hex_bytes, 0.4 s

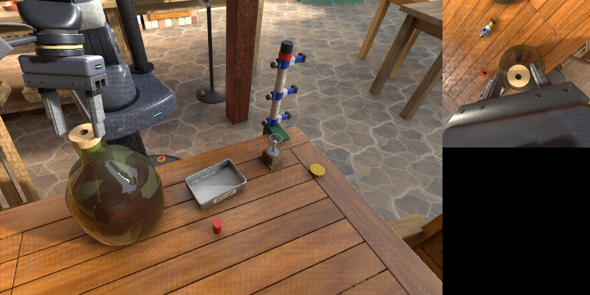R -252 280 316, -4 93 -35, -99 0 11, 62. Camera 588, -1 72 69, 100 1 0

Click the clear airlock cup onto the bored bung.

79F7FC77A8008008006F4
